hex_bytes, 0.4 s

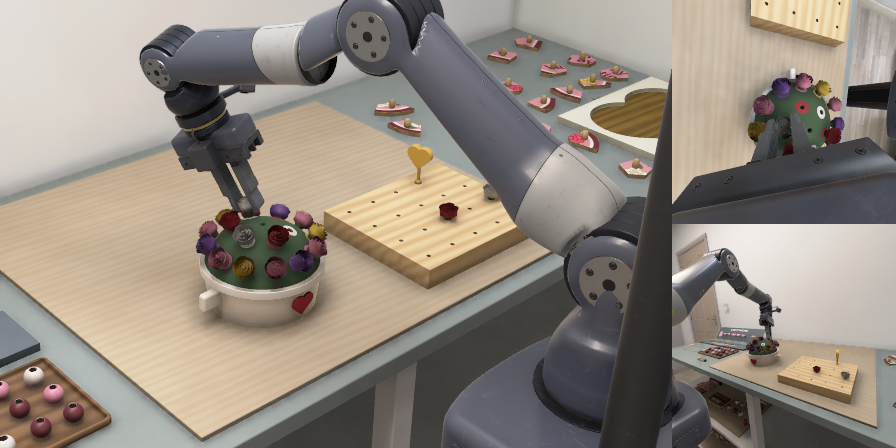R -98 741 1354, 41 91 -2, 83 -39 -41, 20. Base. Camera 881, 2 50 87, 100 -3 0

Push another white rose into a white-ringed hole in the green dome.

7CB8028788027F77F8DF7800800800
